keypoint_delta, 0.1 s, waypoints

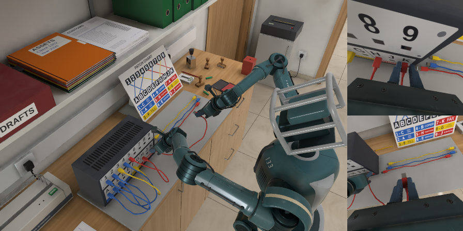R 119 939 1079, -55 75 37, 56 0 83, 14. L -99 1068 968, -55 77 34, 54 2 84, 22. Base. Camera 1150, 0 66 75, 100 0 0

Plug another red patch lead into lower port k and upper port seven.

R499500497507499513492500490 L514479488502498503501499503 B500500500
